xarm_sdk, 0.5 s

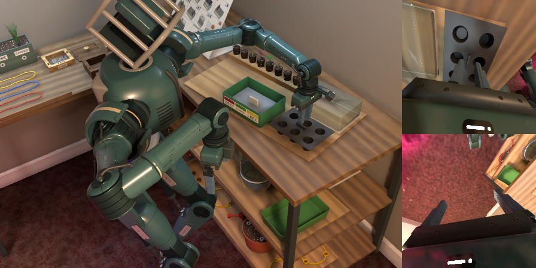R 344 -234 301, 0 0 -100, 0 100 0, 110. L 514 276 104, 0 0 -100, -53 -85 0, 25. Base. Camera 617 -1012 1191, -27 69 -67, 95 31 -7
right.set_servo_cartesian([344.2, -234.5, 300.5, 180.0, 0.0, -180.0])
right.set_gripper_position(850)
left.set_servo_cartesian([514.4, 275.6, 103.7, 179.8, -0.2, -32.2])
left.set_gripper_position(194)
base.move(0.0, 0.0, 0.0)

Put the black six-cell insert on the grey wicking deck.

right.set_servo_cartesian([344.3, -234.5, 300.5, 180.0, 0.0, -180.0])
left.set_servo_cartesian([514.6, 275.0, 64.3, 180.2, 0.0, -31.8])
base.move(-0.2, 0.0, 0.0)
